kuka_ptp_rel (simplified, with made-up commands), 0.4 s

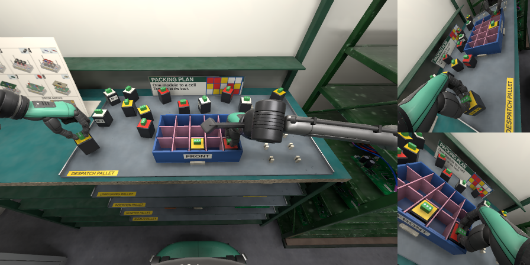R joints 79 55 -84 135 39 -84 80, 422 -109 86, 4 -1 -100, 100 2 4, 9, tips 15 35 124, 24 58 125, 7 58 125, -10 43 56, -22 41 51. L joints 95 93 -94 108 111 -54 -39, 438 370 103, 0 0 -100, -69 72 0, 9, tips 15 -35 124, 24 -59 125, 6 -58 126, -9 -41 57, -21 -40 52. Torso joints 270. Base. Head -1 43. Camera 125 -1 461, 66 -1 -75, -1 -100 0

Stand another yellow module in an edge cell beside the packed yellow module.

R: PTP_REL {A1 0.27, A2 0.01, A3 0.35, A4 -0.06, A5 0.55, A6 -0.15, A7 -0.26}
R: GRIP(12.4)
R: SET_thumb({thumb_x -1.1, thumb_y -18.5, thumb_z 6.0})
R: SET_index({index_x 1.7, index_y 9.7, index_z 3.0})
R: SET_middle({middle_x 1.2, middle_y 10.6, middle_z 4.2})
L: PTP_REL {A1 3.39, A2 0.21, A3 6.38, A4 0.88, A5 0.31, A6 -8.30, A7 5.09}
L: GRIP(0.0)
L: SET_ring({ring_x -0.9, ring_y -0.7, ring_z -0.4})
L: SET_little({little_x -0.4, little_y -1.0, little_z -0.8})
